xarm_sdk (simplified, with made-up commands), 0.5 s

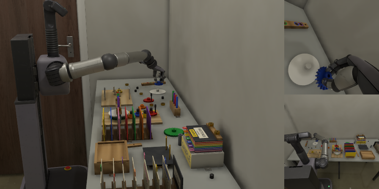R 671 49 87, 0 1 -100, 97 25 0, 14, tips 13 25 105, 20 51 105, 5 52 105, -8 36 47. Base. Camera 203 -1963 655, 17 94 -30, 98 -18 -1
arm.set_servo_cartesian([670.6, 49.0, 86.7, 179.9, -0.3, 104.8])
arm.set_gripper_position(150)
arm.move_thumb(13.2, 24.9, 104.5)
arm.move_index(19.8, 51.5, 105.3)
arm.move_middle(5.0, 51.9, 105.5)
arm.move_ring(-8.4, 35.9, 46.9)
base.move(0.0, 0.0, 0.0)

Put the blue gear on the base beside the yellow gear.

arm.set_servo_cartesian([670.1, 49.8, 86.7, 180.0, -0.2, 104.8])
arm.set_gripper_position(2)
arm.move_thumb(12.7, 34.3, 102.1)
arm.move_index(19.1, 46.3, 103.5)
arm.move_middle(4.9, 46.3, 103.4)
arm.move_ring(-8.4, 36.0, 46.8)
base.move(8.1, -59.8, -3.3)
